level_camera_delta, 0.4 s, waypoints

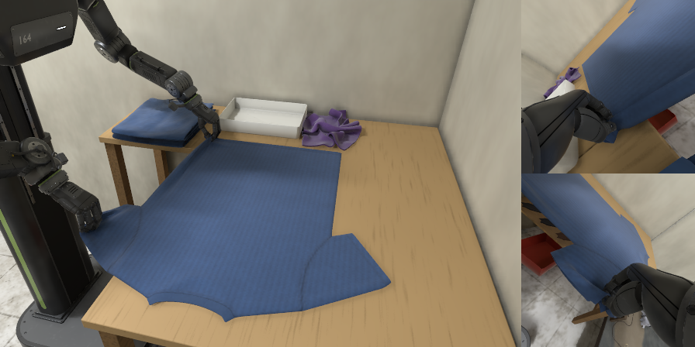R -408 591 700, -1 100 -1, 97 0 -24, 0, tips 11 40 101, 18 48 105, 3 48 105, -10 42 103, -24 44 92. L -173 591 1152, -1 100 0, -97 -1 24, 0, tips 14 -39 102, 17 -50 105, 3 -47 105, -10 -43 102, -24 -44 92. Base. Camera 612, 0 54 84, 100 0 0

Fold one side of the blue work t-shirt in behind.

R502488500501500501500t508529479i499477489m500488494r500500500l500500500 L500495500500501501500t504469478i499524488m501510495r500500500l500500500 B500500500
